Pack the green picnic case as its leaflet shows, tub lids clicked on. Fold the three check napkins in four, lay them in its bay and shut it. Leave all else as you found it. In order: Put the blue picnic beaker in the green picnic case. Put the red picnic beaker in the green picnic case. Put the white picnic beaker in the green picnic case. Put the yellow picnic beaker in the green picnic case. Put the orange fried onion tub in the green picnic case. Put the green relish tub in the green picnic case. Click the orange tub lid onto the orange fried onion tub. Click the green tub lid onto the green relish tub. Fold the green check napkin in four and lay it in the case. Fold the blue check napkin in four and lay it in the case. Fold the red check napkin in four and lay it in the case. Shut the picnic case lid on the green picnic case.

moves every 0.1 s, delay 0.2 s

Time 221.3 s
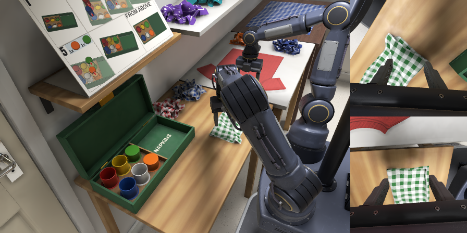C540 R569679511496600493588500452077e634591477 L536684450502600502401503489061e534598376

R503499504498500501500 L501505500500483499500
R503499504498500501503 L501504500501482499497
R502499504498500501500 L500504500501482499500
R503499504498500501500 L500504500500482499500e499501502
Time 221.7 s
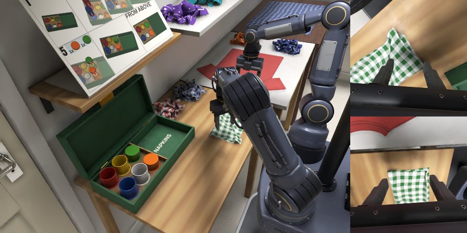C540 R570679513494599490588500452080e633591477 L536686450503600502407503464057e535597377

R503499503498500501500 L500505500500483499500
R503499503498500502504 L500505501500483499496
R503499504 L501505500501483500500
R503499504499500501500 L501505500500482500500
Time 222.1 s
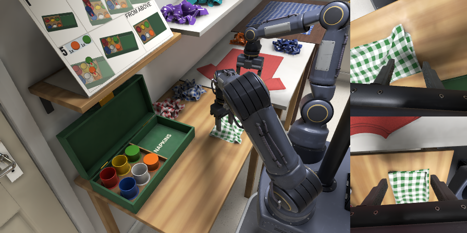C540 R571679515493599486588499452083e632591478 L536688451503600503419505441054e535597378

R502499504498500501500 L501504500500483499500
R503499504497500501500 L500505500500482499496
R503499504497500502500 L500507500501484499500
R504499505495500503503 L500510500501487500500
